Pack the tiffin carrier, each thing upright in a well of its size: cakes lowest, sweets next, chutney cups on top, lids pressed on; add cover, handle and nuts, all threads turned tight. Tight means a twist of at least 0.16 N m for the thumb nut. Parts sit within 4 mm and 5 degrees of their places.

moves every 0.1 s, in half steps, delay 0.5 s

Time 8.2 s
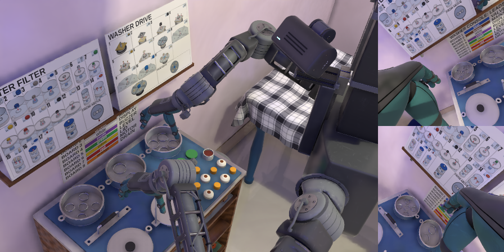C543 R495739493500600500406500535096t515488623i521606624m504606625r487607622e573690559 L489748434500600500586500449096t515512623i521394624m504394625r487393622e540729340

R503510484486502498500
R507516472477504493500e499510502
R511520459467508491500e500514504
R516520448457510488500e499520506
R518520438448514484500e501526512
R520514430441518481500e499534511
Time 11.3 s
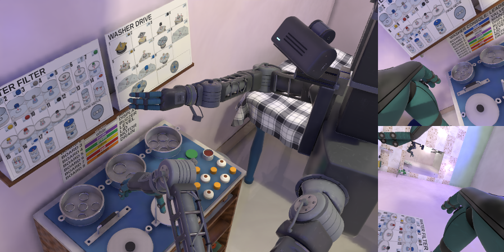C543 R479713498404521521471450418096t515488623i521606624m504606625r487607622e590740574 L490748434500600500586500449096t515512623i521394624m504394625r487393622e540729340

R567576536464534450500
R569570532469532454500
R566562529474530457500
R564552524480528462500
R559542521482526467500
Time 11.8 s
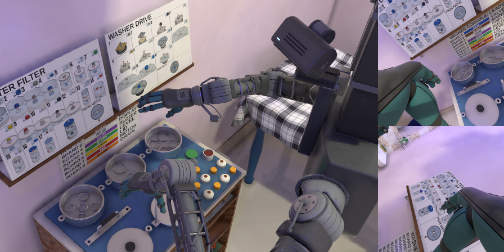C543 R492740514439577521422448465096t515488623i521606624m504606625r487607622e598747576 L490748434500600500586500449096t515512623i521394624m504394625r487393622e540729340

R552536516487522472500
R544528514491516476500
R535520510493512481500
R525514507495510487500
R516508503497506492500
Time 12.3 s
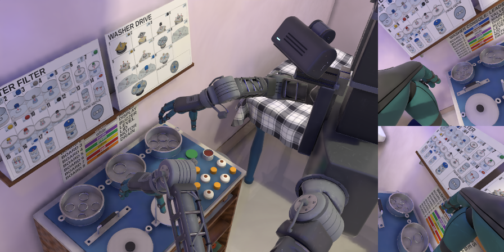C543 R511758522479597508402478501096t515488623i521606624m504606625r487607622e605751577 L490748434500600500586500449096t515512623i521394624m504394625r487393622e540729340

hold
hold
R500500500
hold
hold
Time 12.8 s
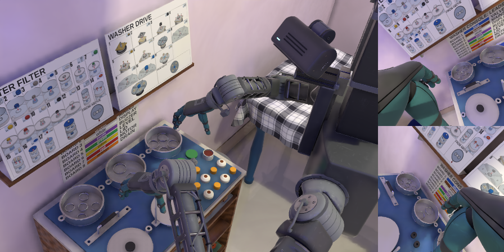C543 R523765525498600501401498517096t515488623i521606624m504606625r487607622e609753578 L490748434500600500586500449096t515512623i521394624m504394625r487393622e540729340

R500500500500502500500 E489501
E463505
E428509
E395514
E372517
E366517
E377516
E405512
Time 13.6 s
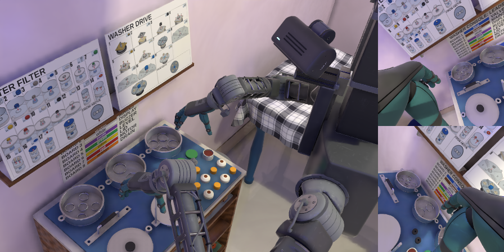C543 R524765525500600500402500519096t515488623i521606624m504606625r487607622e609753578 L490748434500600500586500449096t515512623i521394624m504394625r487393622e540729340

E442508
hold
hold
hold
hold
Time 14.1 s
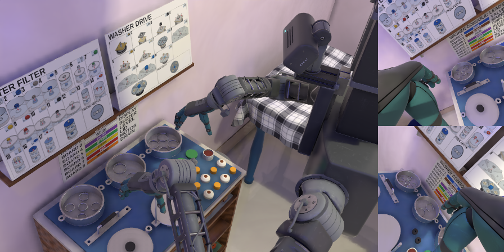C543 R524765525500600500402500519096t515488623i521606624m504606625r487607622e609753578 L490748434500600500586500449096t515512623i521394624m504394625r487393622e540729340

hold
hold
R494514518501502502500t500507501i500494501m500493500r500493500 L493504505500508500500
R490532537501506506500t500512501i500488501m500488500r500488500 L486510513500520500500
R486558554501508508500t500512501i500486501m500488500r500488500 L479524522500530500500
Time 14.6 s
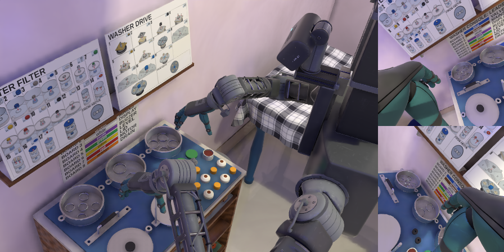C543 R524765525500600500402500519096t515488623i521606624m504606625r487607622e609753578 L490748434500600500586500449096t515512623i521394624m504394625r487393622e540729340

R484578559502510510500t500512500i500488500m500488500r500488500 L474536526500534500500
R483588562504510509500t500512500i500489500m500488500r500488500 L472546527500536500500
R483590562504510509500t500513500i500489500m500488500r500488500 L471548528501538502500
R482590564502510510500t500513500i500489500m500488500r500488500 L471550528503538501500
R482590564503510512500t500511500i500488500m500488500r500488500 L471550528500538500500
R483588562503510512500t500510500i500488500m500488500r500488500 L472550527500538500500
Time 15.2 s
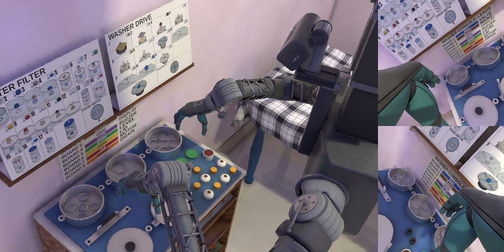C543 R522774533496600501403496523078t515500624i521592626m504594625r488594622e615754580 L486751437500600500577500437096t515512623i521394624m504394625r487393622e539731341

R483588562505510511500t500509500i500494500m500495500r500495500 L473548529500538500500
R483588562504510509500t500502500i500495500m500495500r500495500e516516491 L472548527501538502500
R482588560502510510500t500503500m500496500r500497500e510518487 L471550528501538502500
R482582555502510510500t500502499i500496499m500498499e506522482 L471550528500538500500
R486576549502510510500t501512497i500493498m500497499e502524480 L472550527500538500500
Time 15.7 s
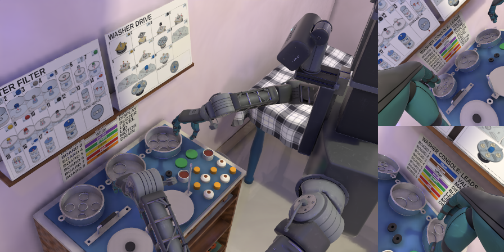C543 R517797549488599505406487531041t515518624i521574626m504575625r488575622e627758581 L479763444500600500552500414096t515512623i521394624m504394625r487393622e536738347

R490566537t500503500i500498500m500499500 L472550527500538500500
R494554527502504504500t500507499i500496500m500497500 L472548527501536502500
R497532512t499495502i500504501m500500501 L477540523501530502500
L483530516500524500500
Rt500495501 L491516508500514500500
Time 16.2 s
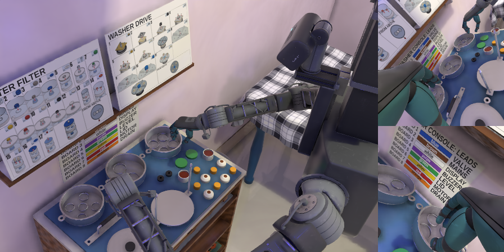C543 R513819564480598509410478538027t515525624i521566625m504568625r488568622e631762578 L472776452500600500520500402096t515512623i521394624m504394625r487393622e531744358

Rm500501500
R500500500
hold
hold
hold
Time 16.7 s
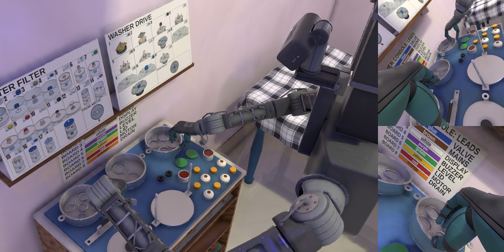C543 R512829569478597510412476541024t515527625i521567625m504567626r488568622e631766574 L466786457500600501493501400096t515512623i521394624m504394625r487393622e526748372

L500500500
R498498501
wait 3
R504524498
R506548498
R506560498500498500500
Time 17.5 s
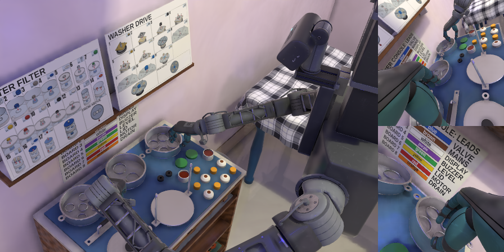C543 R512829569478597510412476541026t515526624i521567625m504567625r488568622e631766574 L466787457500600501493501400096t515512623i521394624m504394625r487393622e526748373

R504552498
R500532500
hold
hold
hold
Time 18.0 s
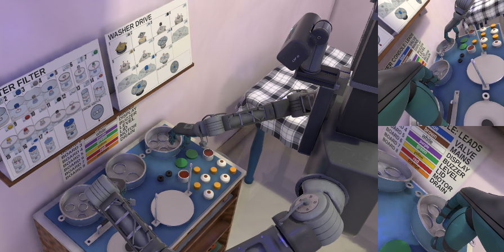C543 R512833569478597510412476540026t515526624i521567625m504567625r488568622e630768573 L466787457500600501493501400096t515512623i521394624m504394625r487393622e526748373

Rt500506500i500495500m500495500r500495500
hold
Ri500495500m500494500r500495500
Rt500505500i500494500m500494500r500495500
Rt500504500i500495500m500494500r500495500
Rt500505500i500494500m500494500r500495500
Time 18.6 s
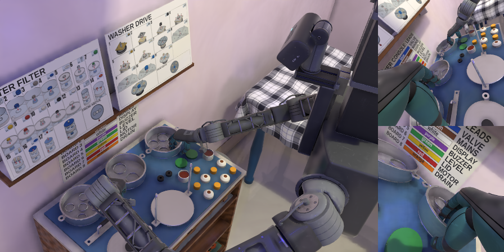C543 R512840569478597510411476540026t515526624i521567625m504567625r488568622e630770570 L466787457500600501493501400096t515512623i521394624m504394625r487393622e526748373

Rt500505500i500494500m500494500r500495500
Rt500505500i500494500m500494500r500495500
Rt500505500i500494500r500494500
Rt501513495i499491496m500497498r500493500
Rt503527487i499483492m500494496
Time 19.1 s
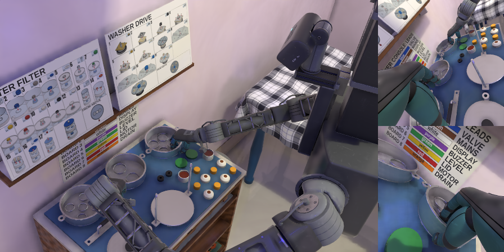C543 R512840569478597510411476540010t515534625i521559626m504559626r488560622e630770570 L466787457500600501493501400096t515512623i521394624m504394625r487393622e526748373

Rt505538478i498478488m501491494r501494497
R500484500t504536480r501492496
R497454499t503536480i495477488m501490495
R489430485i497476488e496480521
R474422459m500491496e481486511
